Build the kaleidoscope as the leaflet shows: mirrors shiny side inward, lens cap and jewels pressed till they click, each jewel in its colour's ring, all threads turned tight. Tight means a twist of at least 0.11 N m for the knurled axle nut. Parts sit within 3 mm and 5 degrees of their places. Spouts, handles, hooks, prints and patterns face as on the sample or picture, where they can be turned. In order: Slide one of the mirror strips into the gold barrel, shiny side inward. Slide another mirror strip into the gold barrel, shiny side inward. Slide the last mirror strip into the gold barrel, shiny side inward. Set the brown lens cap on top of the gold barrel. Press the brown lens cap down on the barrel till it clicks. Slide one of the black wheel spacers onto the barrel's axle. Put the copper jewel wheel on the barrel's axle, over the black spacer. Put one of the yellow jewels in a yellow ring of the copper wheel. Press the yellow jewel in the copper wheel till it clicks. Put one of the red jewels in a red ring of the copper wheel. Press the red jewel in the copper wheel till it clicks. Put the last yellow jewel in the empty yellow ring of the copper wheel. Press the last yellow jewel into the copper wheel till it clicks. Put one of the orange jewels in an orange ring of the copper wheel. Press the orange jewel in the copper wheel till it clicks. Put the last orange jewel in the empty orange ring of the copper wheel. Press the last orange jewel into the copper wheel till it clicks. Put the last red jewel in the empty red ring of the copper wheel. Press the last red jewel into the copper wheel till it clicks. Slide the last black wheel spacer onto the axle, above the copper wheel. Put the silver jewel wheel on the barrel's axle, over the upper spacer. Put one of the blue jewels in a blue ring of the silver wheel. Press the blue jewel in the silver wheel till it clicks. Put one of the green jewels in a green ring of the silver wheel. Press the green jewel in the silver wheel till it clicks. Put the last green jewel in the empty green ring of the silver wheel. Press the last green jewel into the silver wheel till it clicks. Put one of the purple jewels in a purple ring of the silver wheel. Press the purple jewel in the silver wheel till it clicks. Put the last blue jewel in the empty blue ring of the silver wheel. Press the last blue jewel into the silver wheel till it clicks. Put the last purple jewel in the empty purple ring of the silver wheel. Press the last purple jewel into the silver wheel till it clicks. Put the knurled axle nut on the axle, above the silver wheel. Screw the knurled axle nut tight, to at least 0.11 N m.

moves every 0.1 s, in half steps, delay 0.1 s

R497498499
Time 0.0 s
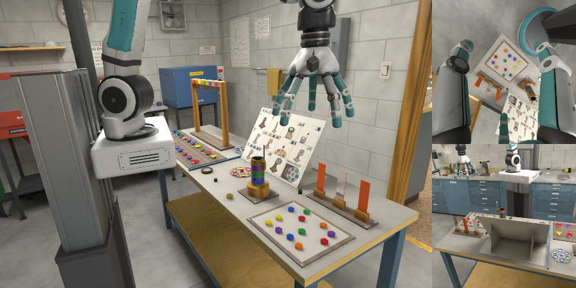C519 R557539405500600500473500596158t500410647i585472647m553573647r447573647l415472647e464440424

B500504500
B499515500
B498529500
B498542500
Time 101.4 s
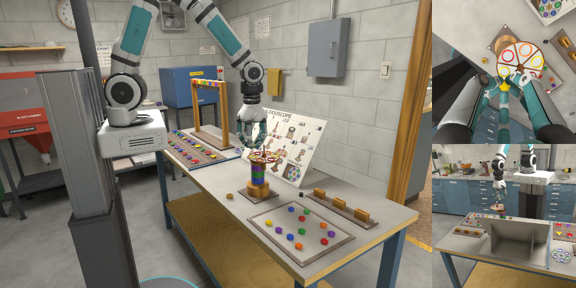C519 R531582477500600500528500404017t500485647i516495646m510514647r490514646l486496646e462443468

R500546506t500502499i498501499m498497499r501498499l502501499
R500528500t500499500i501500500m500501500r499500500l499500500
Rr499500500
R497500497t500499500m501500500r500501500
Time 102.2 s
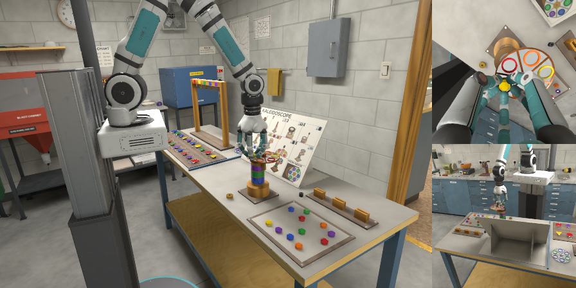C519 R532590478500600500528500404024t500481646i520494646m512517647r488517646l482495646e470447470

Rt500498500
Rt500499500i499500501m500499500r500499500l499499501
R499492498m499499500
R499484498t500502501i500500501m499498500l501500501
R499480498t500504500i497501500m497496500r503497500l505501500
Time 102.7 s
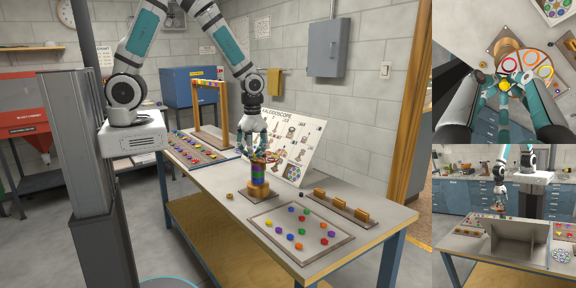C519 R532590478500600500528500404026t500479646i520493647m513517647r488516646l480494647e470447470

R499482498t500505500i495502500m497496500r505494501
R499488498t500506500i495502500m497496500r503497501l506502500
Rt500505500i495502500m496495500r503496500l505502500
Rt500504500i494502500r502497500
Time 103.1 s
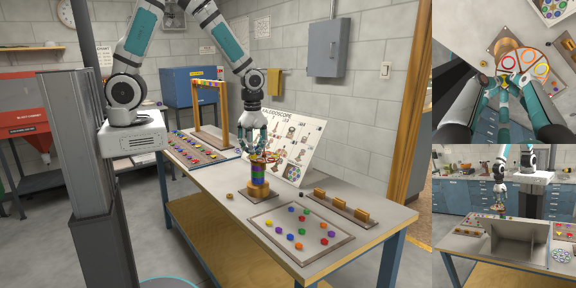C519 R532587478500600500528500404015t500485647i516495647m510513647r491513647l486495647e467446470

R497502499t500507496i488504494m493491494r508489494l511504494
R497508499t500501499i498501499m499498499r501498499l502500499
R497512499t500500501i499500500
R497514497t500499501
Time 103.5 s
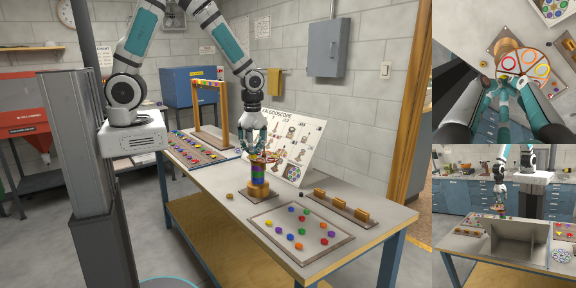C519 R532588478500600500528500404007t500488646i512496646m507509646r493509646l489496646e468446470

R497516497
R499516498
R497522499t500501500r501499500
R497526499m499499500
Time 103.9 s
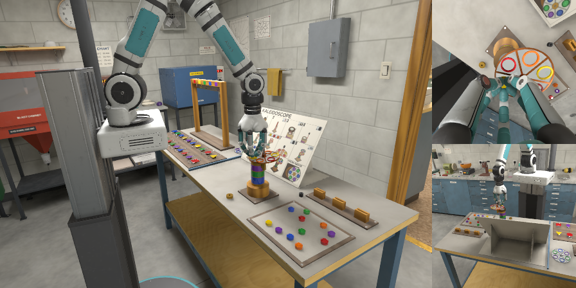C519 R532590478500600500528500404008t500488647i512496647m507510646r492510646l488496647e470447470

R497530497l502501500
R497532497i499501500
Rm500499501r502499500
Rl503501499
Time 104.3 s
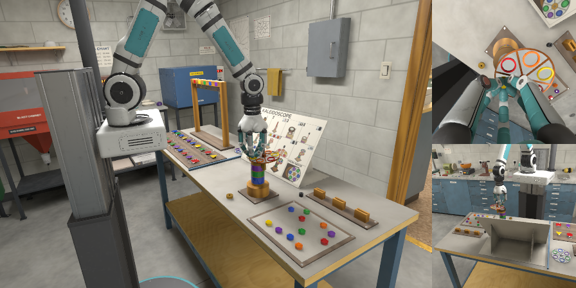C519 R532590478501600500528500404008t500488647i511496646m507510646r492510647l488496647e471447470

hold
R497526499
R497514499
R497494497r503499500l503502499
